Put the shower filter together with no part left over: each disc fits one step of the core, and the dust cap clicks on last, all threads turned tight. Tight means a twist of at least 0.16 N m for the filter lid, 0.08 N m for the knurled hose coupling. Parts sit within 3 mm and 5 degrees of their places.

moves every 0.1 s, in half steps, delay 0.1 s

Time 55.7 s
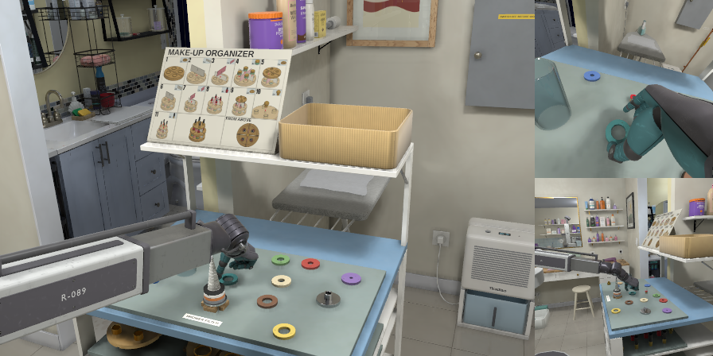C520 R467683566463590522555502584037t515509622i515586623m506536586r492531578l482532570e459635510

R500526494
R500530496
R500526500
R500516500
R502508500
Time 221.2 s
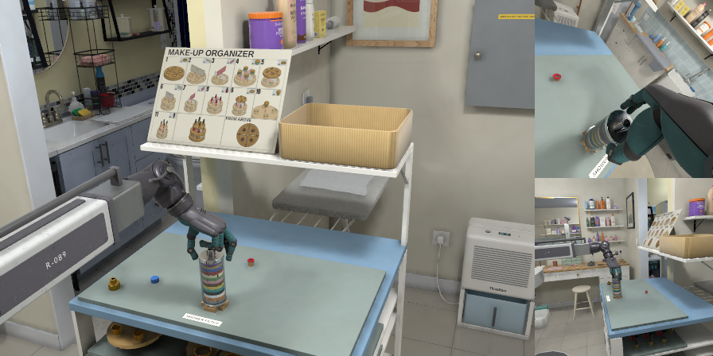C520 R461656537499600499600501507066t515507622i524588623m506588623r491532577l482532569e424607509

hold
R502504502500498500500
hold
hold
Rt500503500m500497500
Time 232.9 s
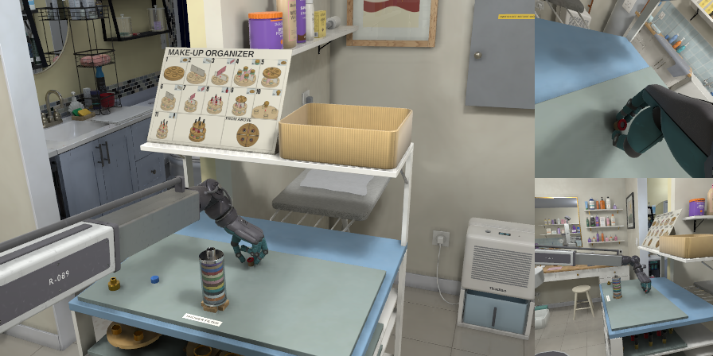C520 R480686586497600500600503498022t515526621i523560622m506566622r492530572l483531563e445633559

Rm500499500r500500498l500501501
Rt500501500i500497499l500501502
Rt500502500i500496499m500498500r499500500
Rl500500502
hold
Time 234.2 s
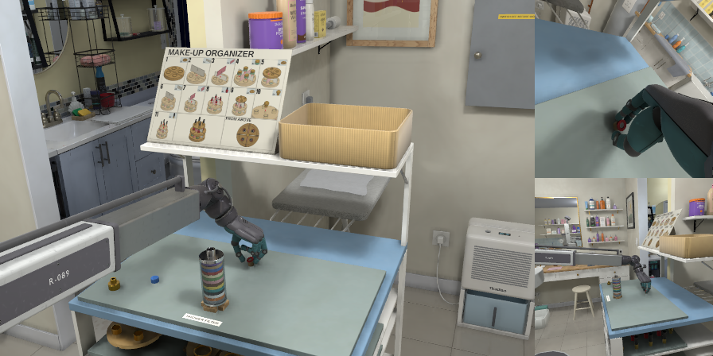C520 R480686586497600500600504498019t516526621i524558622m506563622r491530571l482531563e445632559

R502488500
R502488500
R500486500t499502501i500503501m500499501r500502507l500501507
R502484498t499505501m500498501
R497472490500498500500t500505500
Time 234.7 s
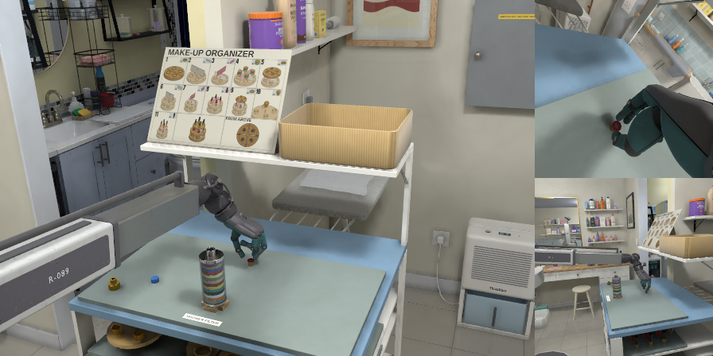C520 R480682586496600500600504498019t515527622i523560622m506563622r491530573l482531565e445629559

R493460478500494500500t500503499i500501500r500500501
R484450459500486500500t501505499i500498500m500498499r500499497l500500499
R474442439500482500500t500502500i501500500m501500500r500500499l500501501
R470442426500480500500t500503499i500498499m500498499r500500499l500501500
R467446420500478500500t500500501i500501500m500501500r500500501l500501502
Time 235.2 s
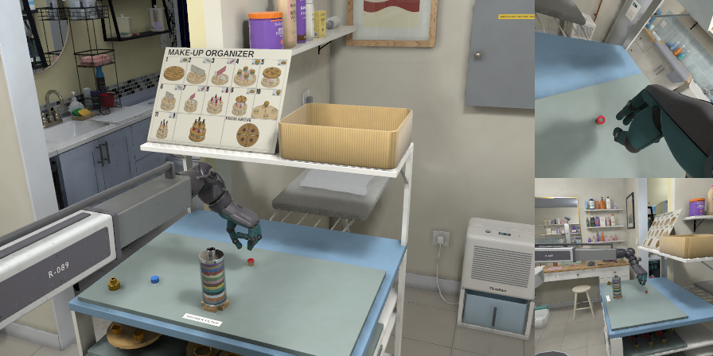C520 R477670577497600500600503507012t515534621i524560622m506561623r491531577l482532569e442618548

R467448420500478502500
R467450420498480502500i500500501
R469450420498480500500
R467450422500478500500i500501500r500500499
R467452422500478502500i500501500
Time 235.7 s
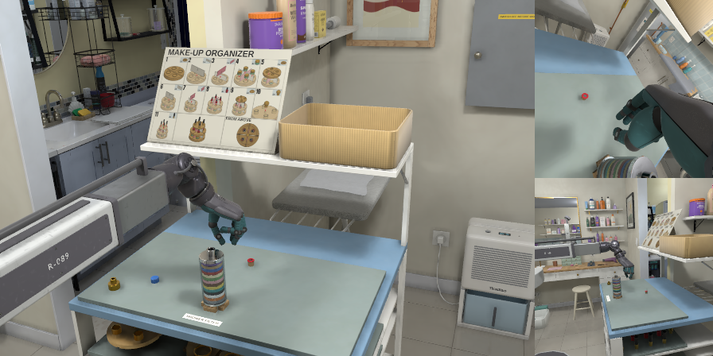C520 R468655555497600499596503527012t515533622i524561622m506562623r491531579l482533571e434606522

R470456426498480502500
R479476441498484500500
R486502463498490500500
R493510482
R500506496500498502500i500499500
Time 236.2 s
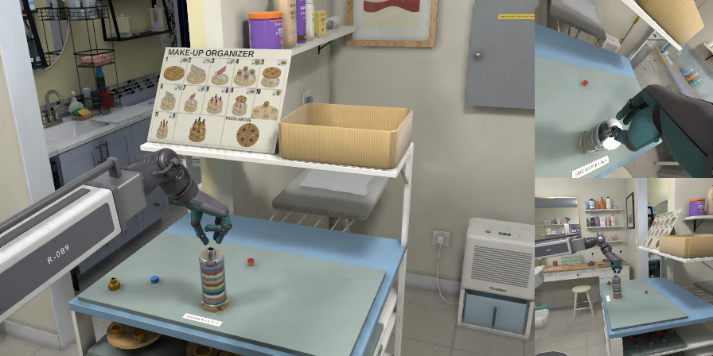C520 R461646538497600499591503542013t515533622i524561622m506562623r491531579l482533571e428599501

hold
R502504502500500500500i501500500
Ri500501500
Rt500499499i500502500m500501500
R509500516500504500500t500496499i500505500m500504500
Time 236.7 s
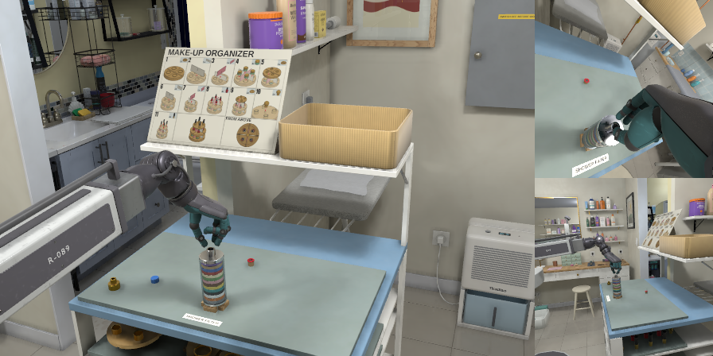C520 R460646537497600499590503543013t515533622i524561623m506562623r491531579l482533571e428599500

R516498535500510500500t500492499i500508500m500508500
R528514560500518500500t500493500
R535536578500522500500
R539550584500522500500
R539554584500522500500
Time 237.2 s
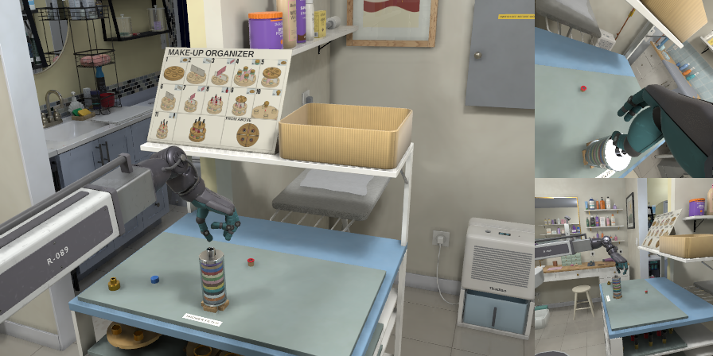C520 R465649549497600499595504532028t515526622i524569623m506569623r491531579l482533571e432601514

R537556584500522500500
R535556584502520498500
R535558582502520498500
R537560578500520500500
R534566572500520500500
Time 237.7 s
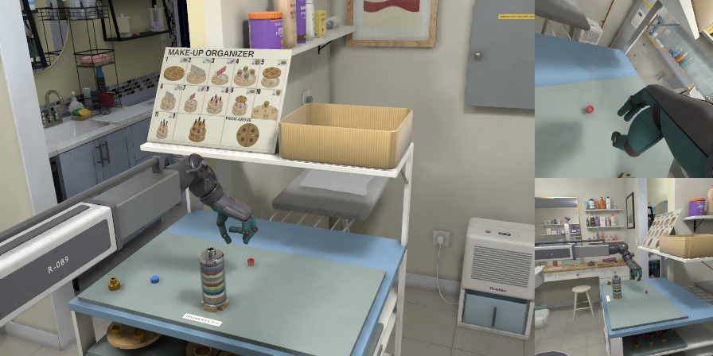C520 R475664572497600499599503513029t515525622i524570623m506570623r491531579l482533571e440613541

R528574560502518500500
R518568541502512500500
R509556519500508500500
R502534506
hold
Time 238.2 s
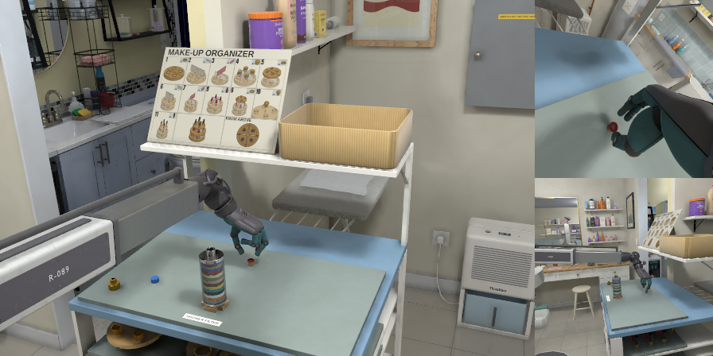C520 R480681585496600500600504499029t515525622i524570623m506570623r491531579l482533571e445628559

hold
R502502500
hold
R502506500
R502512498
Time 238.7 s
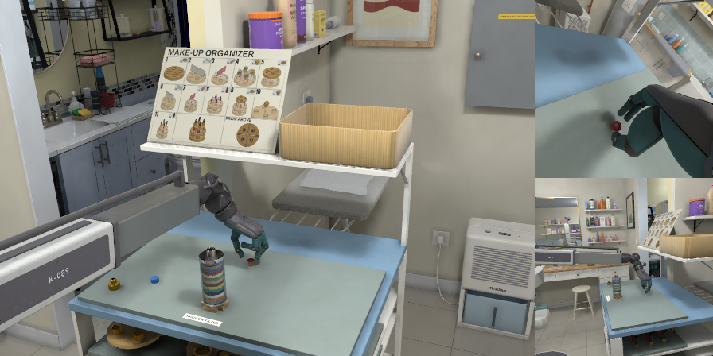C520 R480682586496600500600504498029t515525622i524570623m506570623r491531579l482533571e445629559

R502518500
R502520500
R500518500
hold
hold
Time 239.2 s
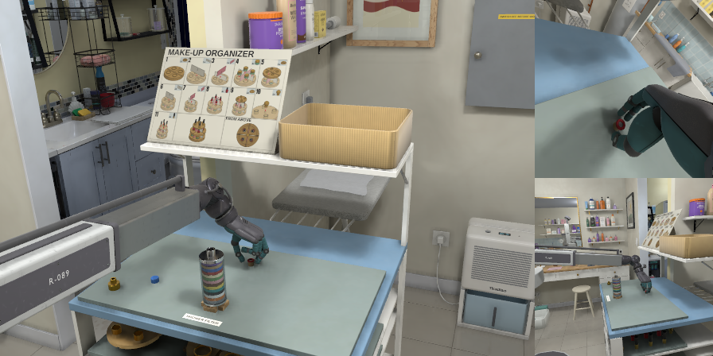C520 R480686586496600500600504498029t515525622i524570623m506570623r491531579l482533571e445632559

hold
R502504500
Rt500501500i500502500
Rt500504500i500498500m500496500
Rt500505500i500495500
Ri500491500m500496500
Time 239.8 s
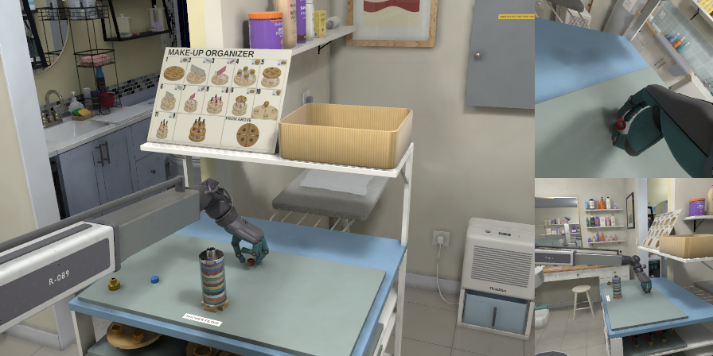C520 R480686586496600500600504498026t515528622i524569623m506568623r491531579l482533571e446633559

Rt500504500i500497500m500496500
Rt500503500i500497500m500496500
Rt500501500m500499500
Rt500502499m500499499r500499498l501500499
Rr500499496l501499497
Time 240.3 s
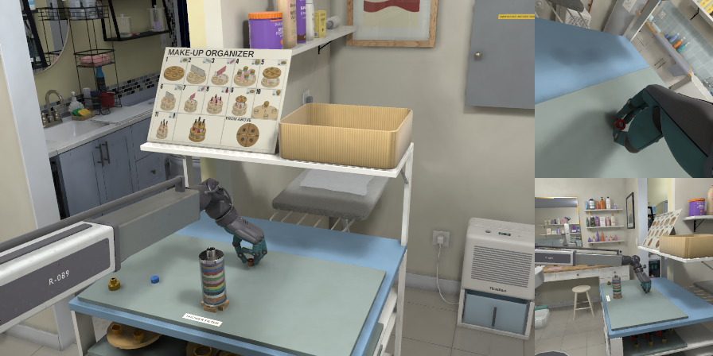C520 R480686586496600500600504498016t515532622i524563623m506564623r491531578l482533571e446633559

Ri499499500m500498500l501499496
Rt500502500r500499496
Rr500499496l501500498
Ri500498500
Rt500503499m500498499r500500497l501500499
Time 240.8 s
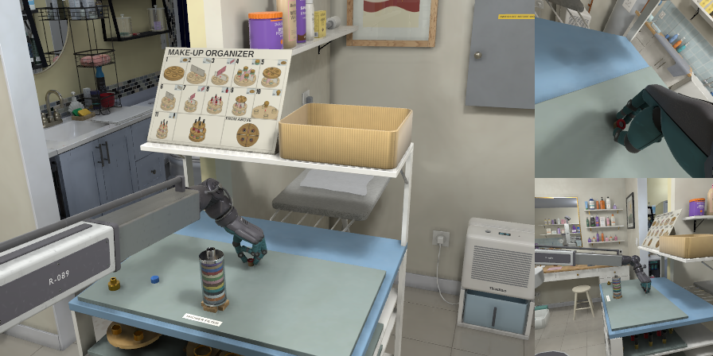C520 R480686586496600500600504498015t515533622i523563623m506563623r492530574l482531566e446633559

R502500500m500497499
R502496500
R500492498
R500490498i500498500
R502490500
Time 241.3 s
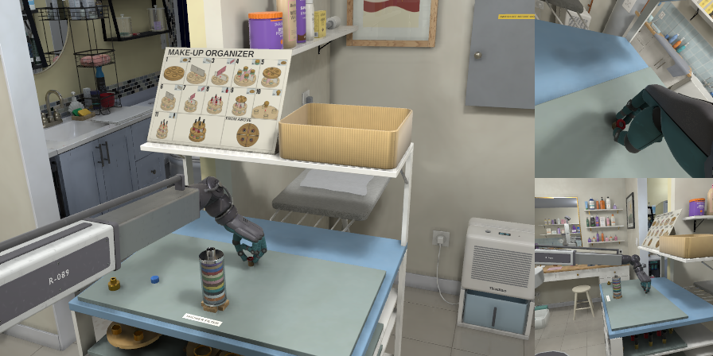C520 R480685585496600500600504498014t515533621i524562623m506562623r492530572l483531565e446631559

R502488500
R502486500
R500484500
R500490500
hold
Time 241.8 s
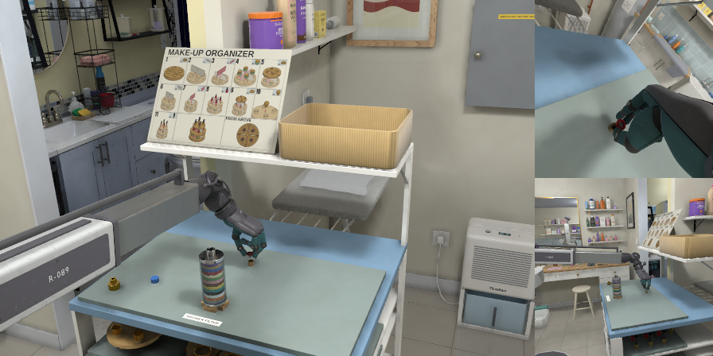C520 R480680586496600500600504498014t515533621i524562623m506562623r492530572l483531565e445628559

R502502500
hold
R502500500
R497484490500496500500
R493464478500492500500
R483450457500488500500
R474444437500484500500
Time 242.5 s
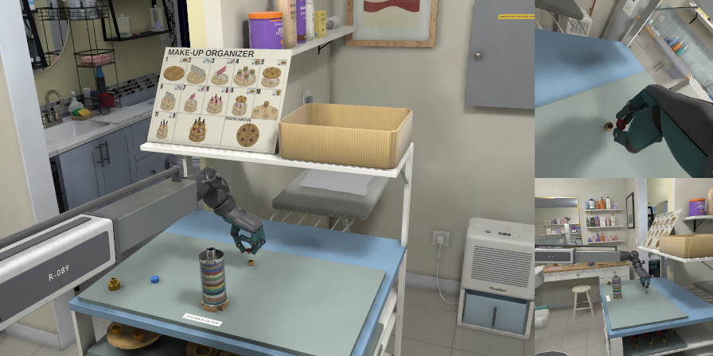C520 R480676583496600500600504501014t515533621i524562623m506562623r492530572l483531565e445624556

R470444426500480500500
R467446422500478500500
R467448420500478500500
R467450420500478502500
R469450420500480502500
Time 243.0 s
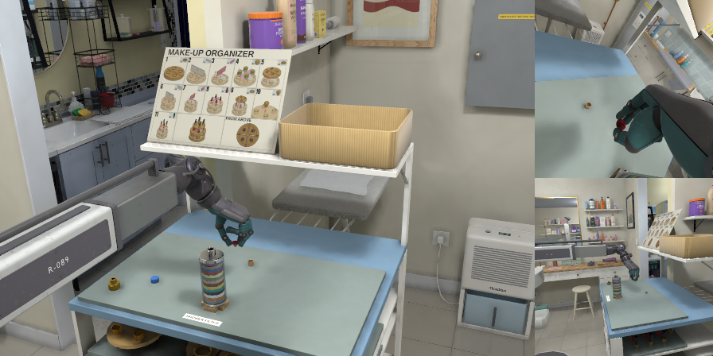C520 R471661564497600500598503519014t515533621i524562623m506562623r492530572l483531565e437610532

R467450422498480500500
R467452424498478500500
R470456426498480502500
R477476441500484502500
R486500463500490500500
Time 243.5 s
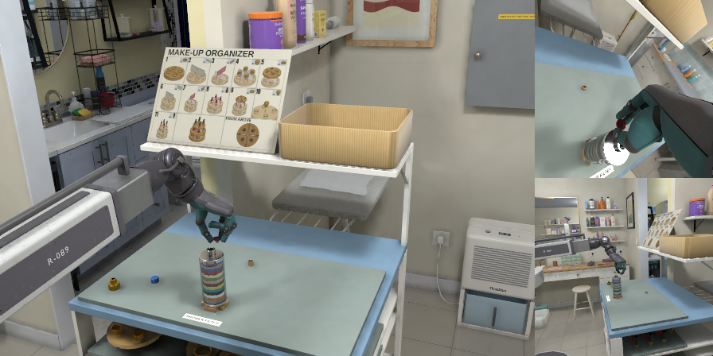C520 R463646543497600499592503538014t515533621i524562623m506562623r492530572l483531565e429599507

R495510482498494500500
hold
hold
hold
R500508500
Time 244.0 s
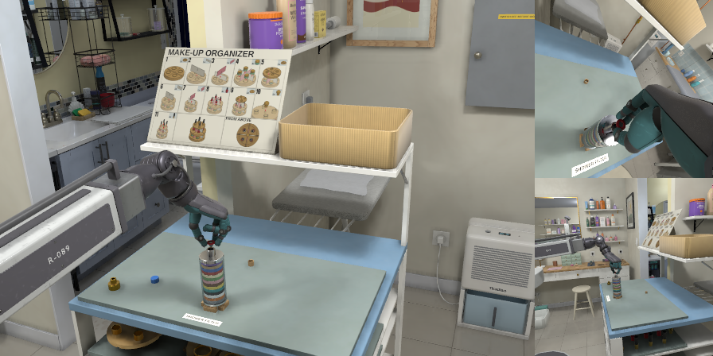C520 R461646537497600498590503543014t515533621i524562623m506562623r492530572l483531565e428599500

R500514500
R500516500
R500516500
R502516500
R502514500
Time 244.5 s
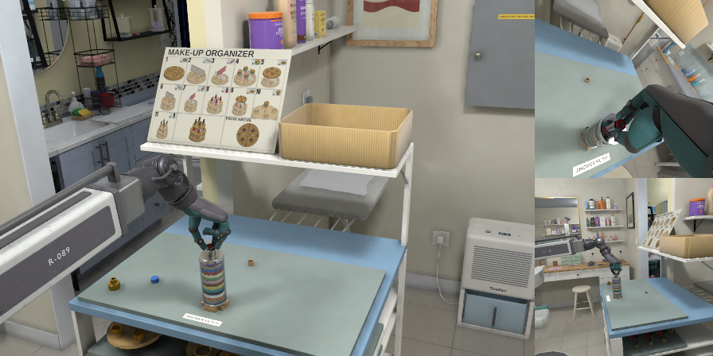C520 R460649537497600498590504543014t515533621i524562623m506562623r492530572l483531565e427601500

hold
hold
hold
Rt500501500i500499500m500499500r500500499
Rt500499500i500499500m500499500r500500499
Ri500501500m500501500r499500500
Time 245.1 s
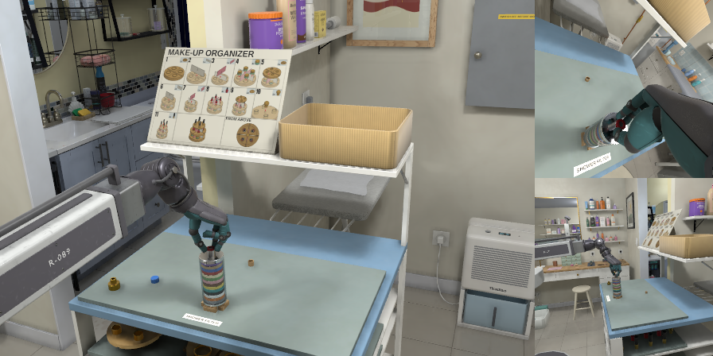C520 R460650537497600498590504543014t515533621i524562623m506562623r492530572l483531565e427602500

Rt500499500r499500500
Rt500499500i500502500m500502500r500500499
Ri500502500m500502500r500500499
R502504502t500495500i500506500m500505500r501500500
Rt500491500i500512500m500508500r500500502l500501502
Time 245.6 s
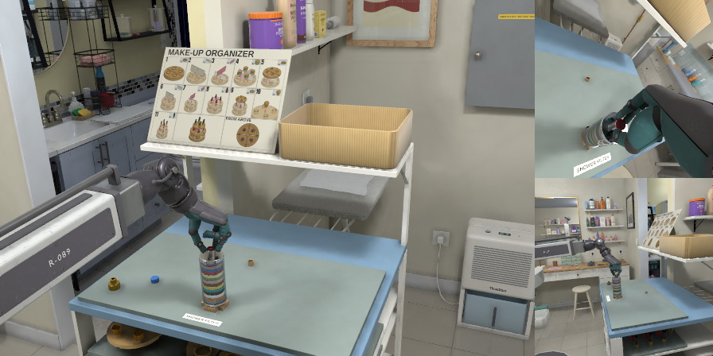C520 R460650537497600498590504543018t515531622i524564623m506564623r492530573l483531565e427602500

Rt500489500i500512500m500510500r500501503
Ri500507500r499501503l500500502
Rm500504500r500501503l500501502
Rl500501502
Rl500500504
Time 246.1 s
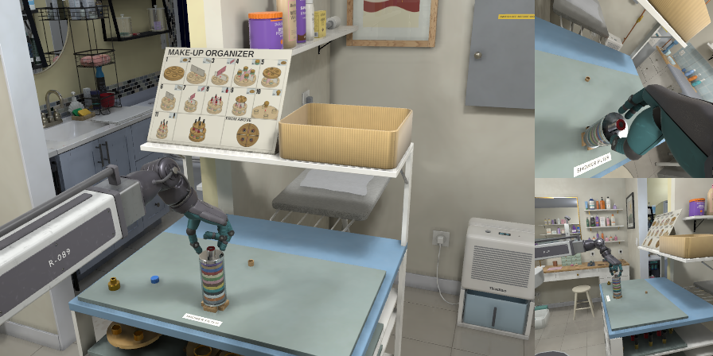C520 R460650537497600498590504543041t515519622i524576623m506576623r492531577l482532567e427602500

Rl500500503
R494498506
R483486519500498500500
R468492538500494500500
R451514555502492500500
R438532562502492500500
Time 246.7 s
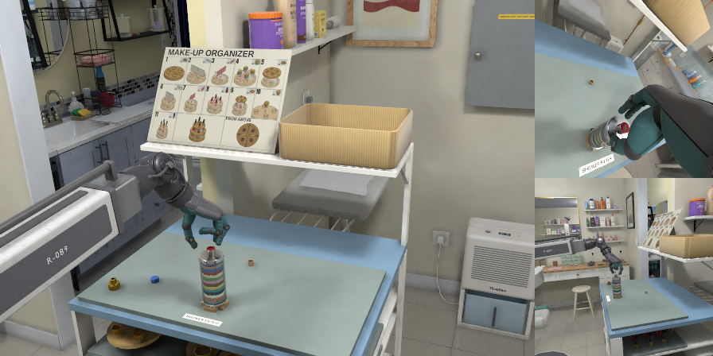C520 R456648541497600498589503545042t515519622i524576623m506576623r492531578l482532570e425600504

R429538558500492500500
R423540553500492498500
R418540545502492498500
R416540537502492500500
R414540531502492502500
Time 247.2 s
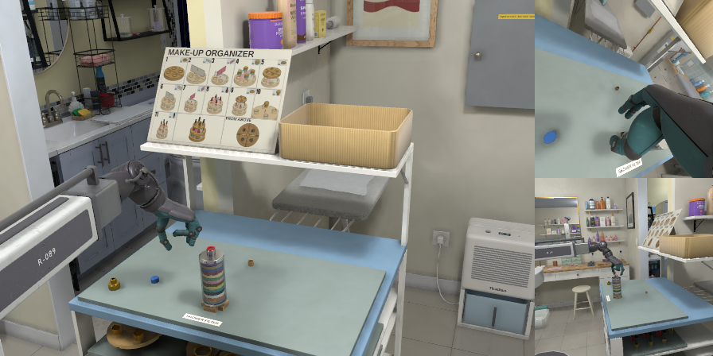C520 R436657556499600499586501551042t515519622i524576623m506576623r492531578l482532570e409608515

R413540527500490500500
R413538523500490500500
R411538517502492502500
R410540507502492500500
R412540497500492500500
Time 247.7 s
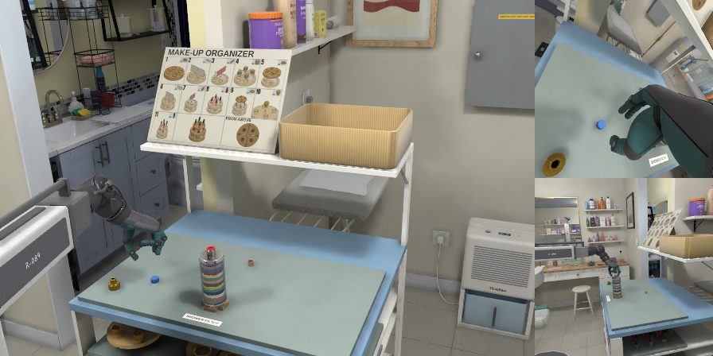C520 R412667562500600500582501558042t515519622i524576623m506576623r492531578l482532570e390616518

R415542491500492502500
R433540490500494502500
R459538492500496500500
R482530497
R494516500500498502500
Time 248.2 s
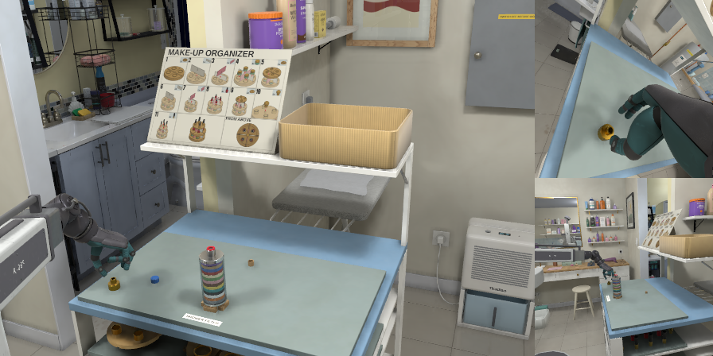C520 R392677560501600500578500563042t515519622i524576623m506576623r492531578l482532570e374625515

hold
hold
hold
hold
R504516502
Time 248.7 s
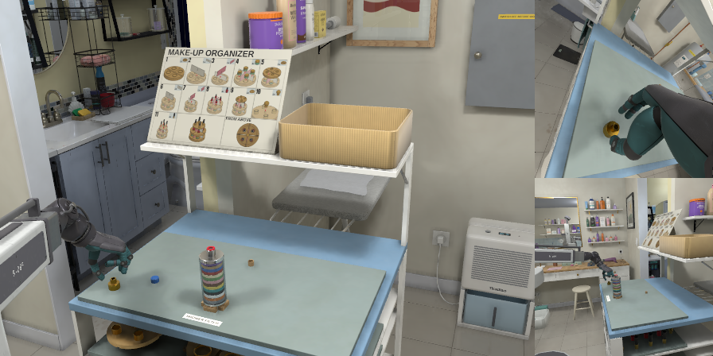C520 R391679560500600500577500563042t515519622i524576623m506576623r492531578l482532570e374626515

R502530502
R502532502
R502528502
R502524500
R502524500
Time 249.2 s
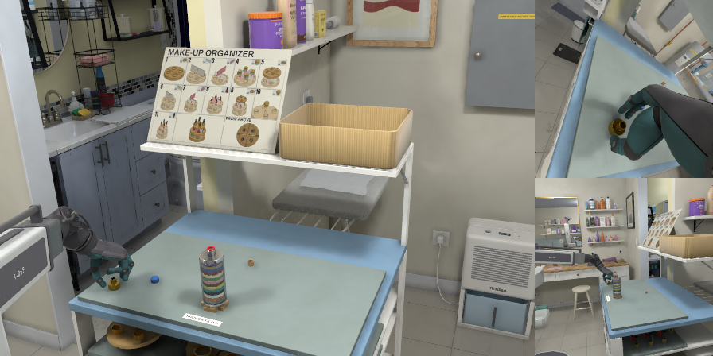C520 R391685561500600500577500563042t515519622i524576623m506576623r492531578l482532570e374631516

hold
hold
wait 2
Rt500501501i500496500m500498500
Rt500504501i500493500m500495500
Rt500505500i500493500m500495500
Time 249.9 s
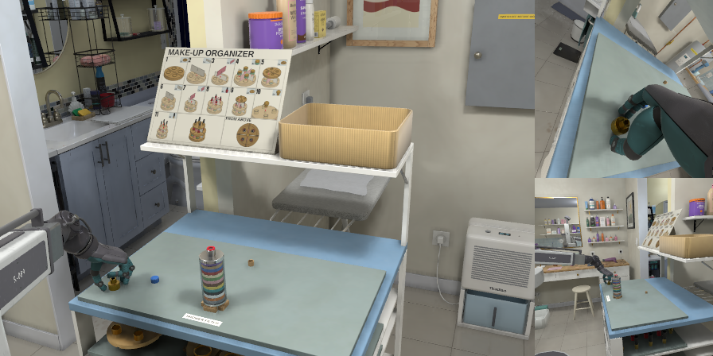C520 R391687561500600500577500563041t515519622i524575623m506575623r492531578l482532570e374633516

Rt500505500i500493500m500495500
Rt500505500i500493500m500495500
Rt500504500i500493499m500495500
Rt500505500i500493499m500495500
Rt500500499i499499500m500495500
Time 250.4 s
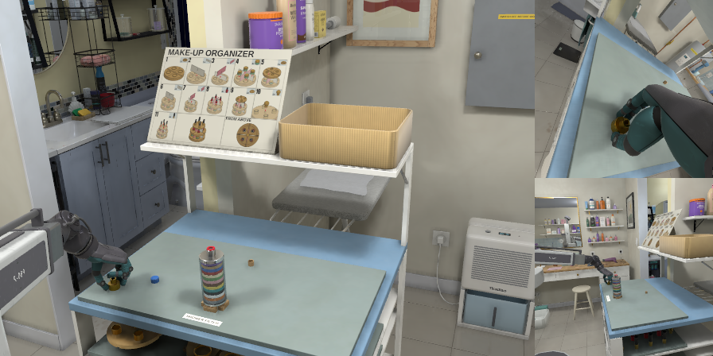C520 R391687561500600500577500563025t515525622i524565623m506567623r492531578l482532570e374633516

Rt500502499m500499500
Rt501509498i499497500m500497499r500500499
Rt501515497i499494499m500496498r500499496l501499497
Rt501513497m500495498
Ri499494499r500499496l502499496
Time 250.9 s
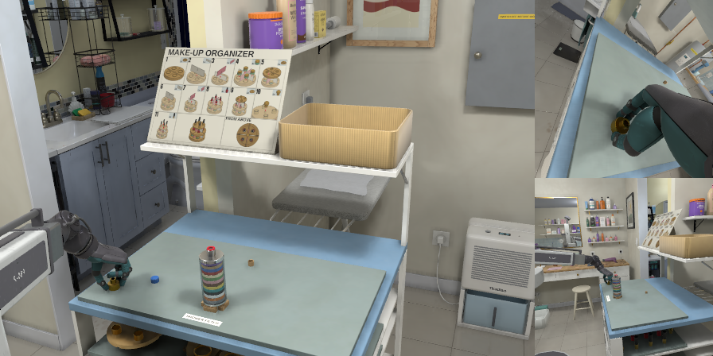C520 R391687561500600500577500563023t515526622i524564623m506565623r492531577l482532569e374633516

R502500500r500499496l502500496
R502498500r500499496l502500496
R502494502r500499496l501499496
R502490502m500494498r500499496l500499496
R502488500r500499496l500499496
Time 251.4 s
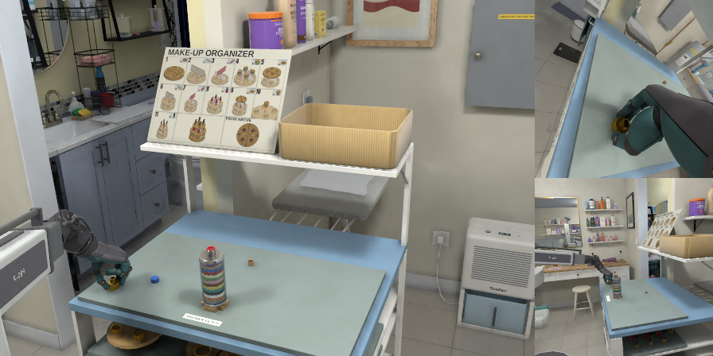C520 R391686561500600500577500563023t515526622i524564623m506565623r492530572l484531563e374632516

R508484498t501513496r500499496
R528476492500498500500t501514495i499493498m499493497r500499496l500501498
R551468483500494500500t501516495i499492498r500500496
R573458476500492500500l500501499
R588452471500490500500r499500497
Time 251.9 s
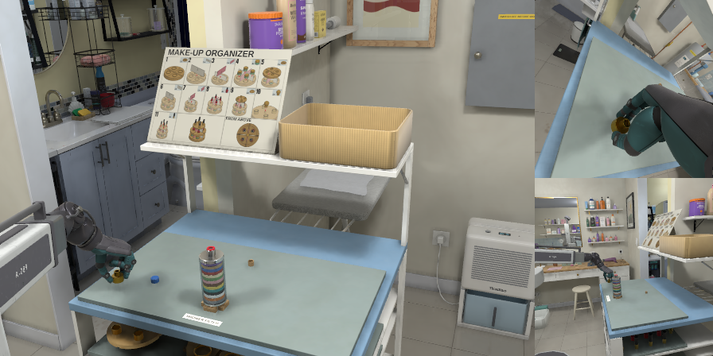C520 R396680559500600500576500565022t515527622i524564623m506565623r492528566l483531558e378627513

R594450468500490500500r499500497
R592450467500490500500
R592448469500490500500
R594448468500490500500
R594450468500492498500
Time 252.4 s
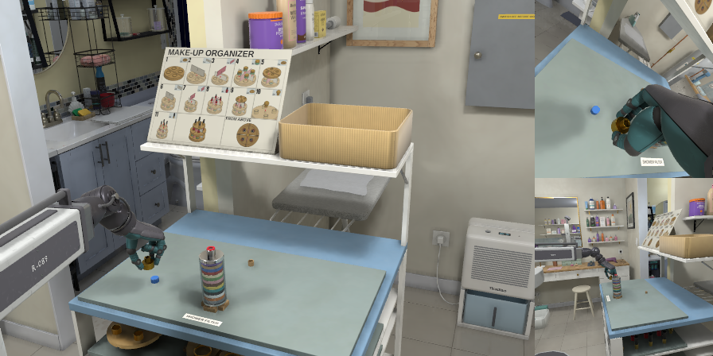C520 R420666551499600500570500572022t515527622i524564623m506565623r492528564l483531557e399615504

R592450469500492498500
R592450469500490500500
R594450468500490500500
R592450471500490500500
R586456471500490498500
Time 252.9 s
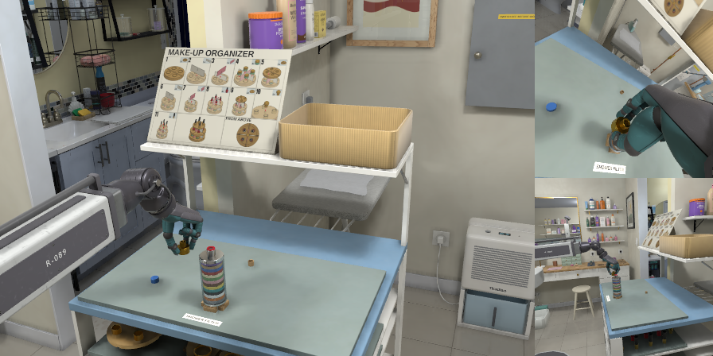C520 R445651542499600500563500578022t515527622i524564623m506565623r492528564l483531557e421604495

R567480478
R543502485500496500500
R522510495
hold
hold
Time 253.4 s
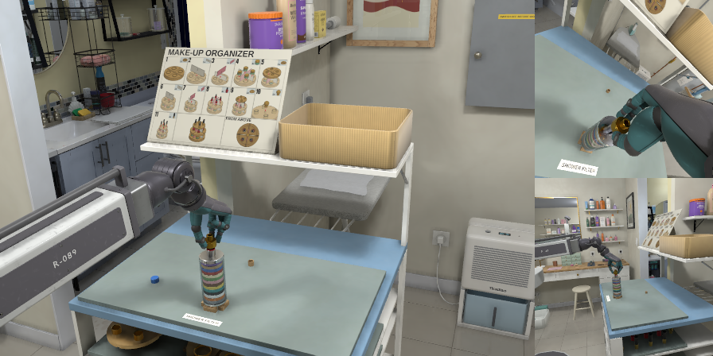C520 R460646537499600501558500581022t515527622i524564623m506565623r492528564l483531557e434599491

hold
R500508504
R502514506
R502516506
R502516502
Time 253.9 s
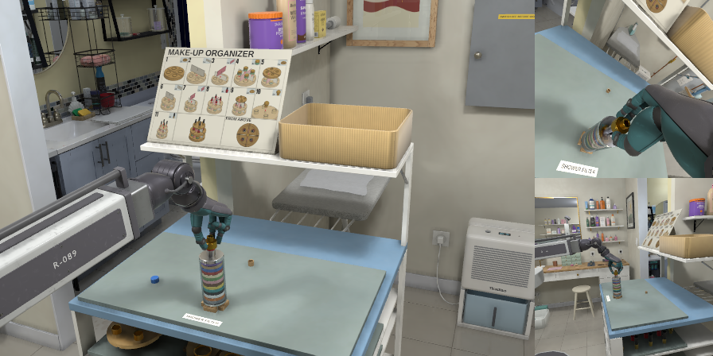C520 R461647538500600501558500581022t515527622i524564623m506565623r492528564l483531557e434600492

Rt500515496
hold
hold
R500504502
R500506502
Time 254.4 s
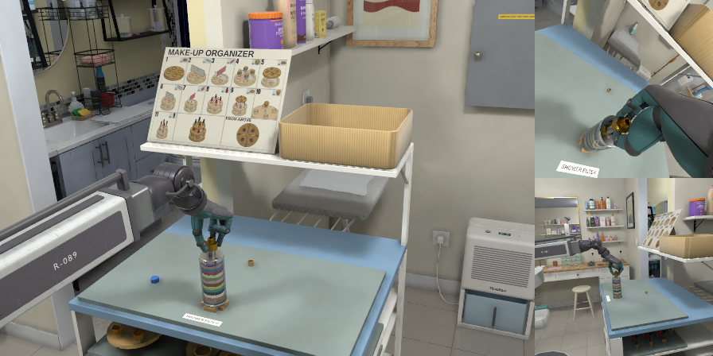C520 R461648538500600500559500581022t514527622i524564623m506565623r492528564l483531557e434602492

R502508502
R502512502
hold
hold
R504506500498544500500
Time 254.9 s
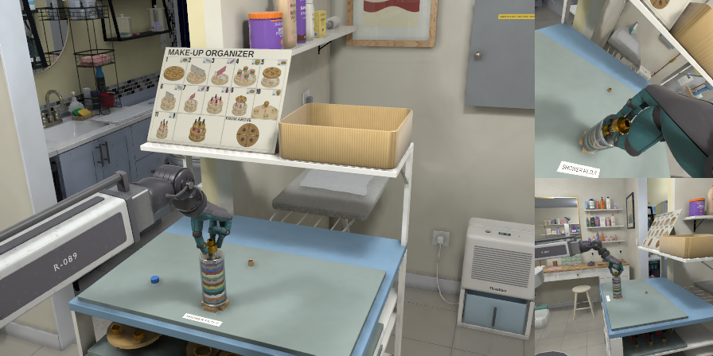C520 R460650538500600501559500581022t513526622i524563623m506565622r492528564l483531557e434602492

R504506500498590500500t503516495
R504504502500608498500
R506504502500610498500
R506504500500610498500
R504504500498608498500
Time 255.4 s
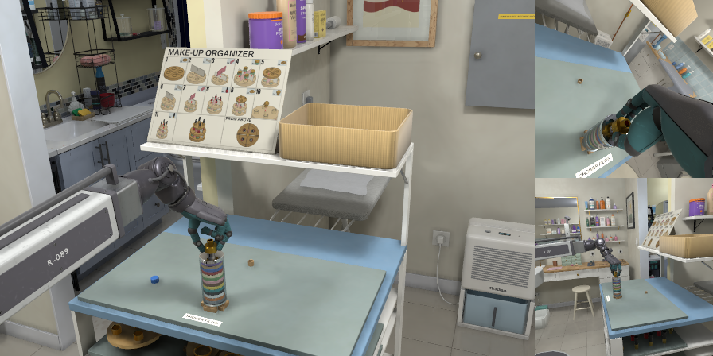C520 R461650538499600501597500523022t514526622i524563623m506564622r492528564l483531557e425602505

R504504500498608500500
R504504500498610500500
R502504498498610500500
R502502498498602500500
R502502500498564500500
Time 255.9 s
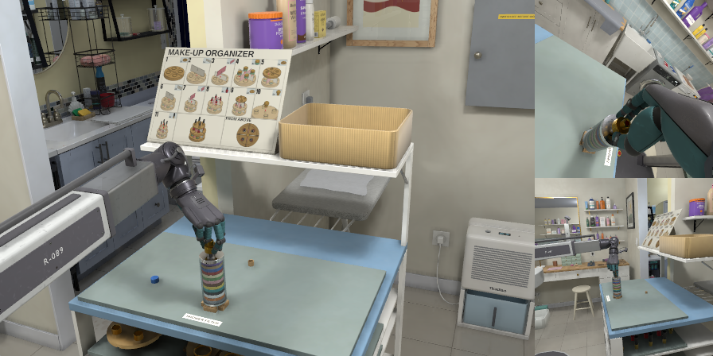C520 R461650537501600501572500431022t514526622i524563623m506565622r492528564l483531557e429602530

R502502500498524502500
hold
hold
R502504502t502512497i499494499m500495498r500500499
R502504502500502500500t501504499i500498499m500498499
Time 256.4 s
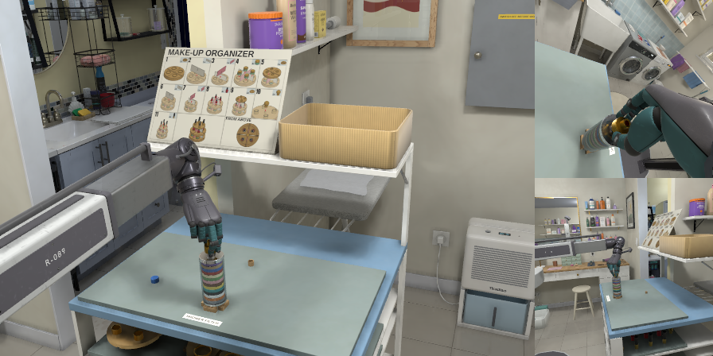C520 R461650537500600500550500413022t514526622i524563623m506565622r492528564l483531557e435602536

Rt500499500i500500499m500501500r499500500l499500500
Ri500501500r499500500l499500500
Rt500499500m500501500r500500499l501500500
R502502500500492500500i500501500m500501500r501500500l501500500
R502504500500454500500t500497500i500503500m500503500
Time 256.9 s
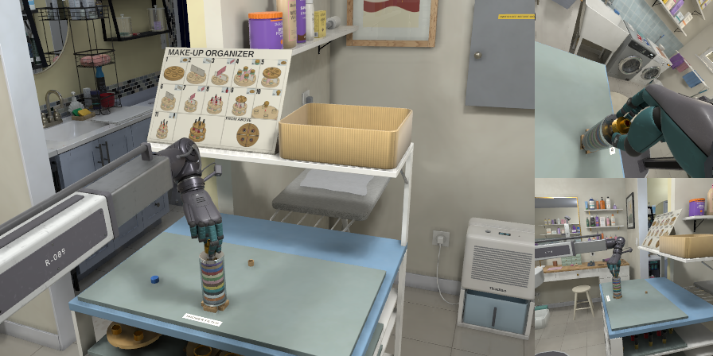C520 R461650537500600500549500413026t514524622i524565623m506566623r491528564l482531556e435602536

R502504502500414500500t501496500i500507500m500506500r500500503l500500502
R500502502500394500500t501497500i500507500r500499505l500500508
R500502502500390500500t501499500i499505500r499502508l500500510
R500504500500390500500m501501500r500501506
R500504500502390500500t500501500r500501504l500501506
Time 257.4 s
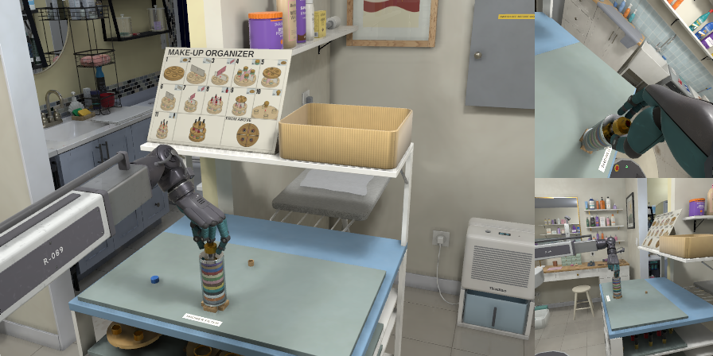C520 R461650538499600500595500467036t515521622i524572623m506573623r492528570l482531563e425602520

R500502500502390500500r500501503l500502505
R500502500502388500500r500501503l500501503
R500504498502390500500l500501502
R502502498502390502500r499501502l500500502
R502502500502390502500
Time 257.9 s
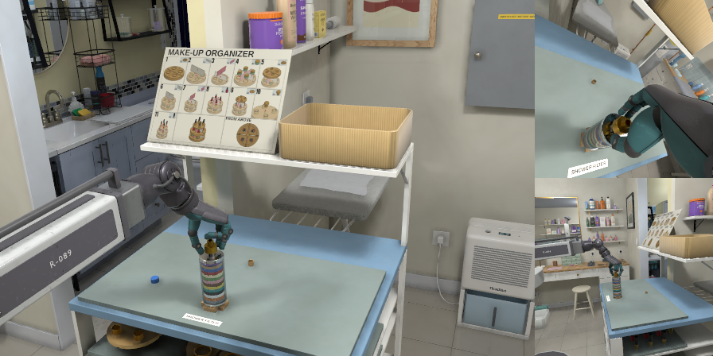C520 R460650538500600499578501563035t515522622i523573623m507573623r492530577l482532569e429603496

R502502500502390502500
R502502500502390502500
R504500502502388502500
R504500502502388502500
R502502502502396504500
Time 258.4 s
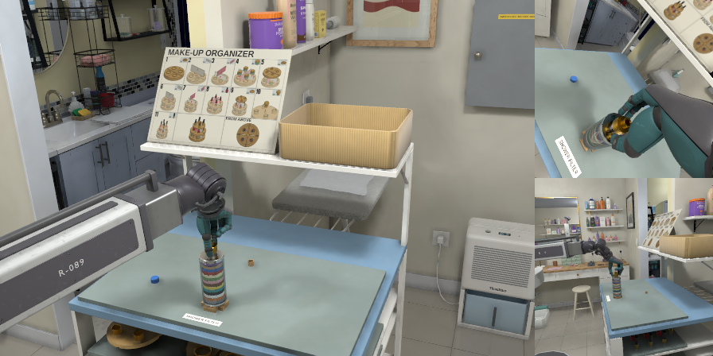C520 R460650537501600499488501599035t515522622i523573623m507573623r491531578l481532570e451602491

R502502502500436504500
R502502502500476502500
hold
hold
Rt500503500i500499500m500499500
